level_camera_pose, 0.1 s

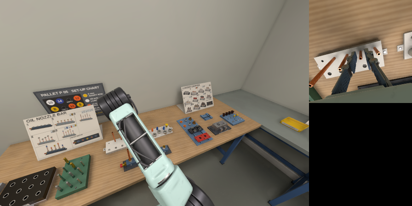R -228 684 556, 0 100 0, 93 0 37, 27. Base. Camera 740, 0 55 83, 100 0 0
R443671389500600500593500537027 B500500500

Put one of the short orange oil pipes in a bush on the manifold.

R443671389500600500593500537000
